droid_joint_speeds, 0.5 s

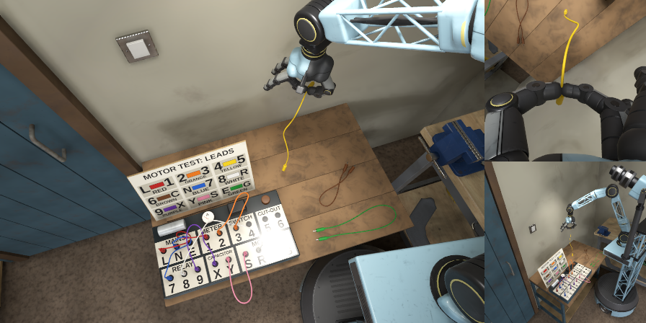R joints -13 21 16 101 -12 56 -23, 651 262 435, 9 -4 -100, 55 84 2, 0, tips 0 -17 157, 30 111 167, 0 3 160, -30 110 168. Torso joints 522. Camera 108 483 1172, 42 0 -91, -14 -99 -6

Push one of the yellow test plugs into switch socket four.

[0.10, -0.22, 0.05, 0.29, 0.12, -0.04, -0.20, 1.00, 0.000, 0.000, 0.000, 0.000, 0.000, 0.000, 0.000, 0.000, 0.000, 0.000, 0.000, 0.000, 0.000]
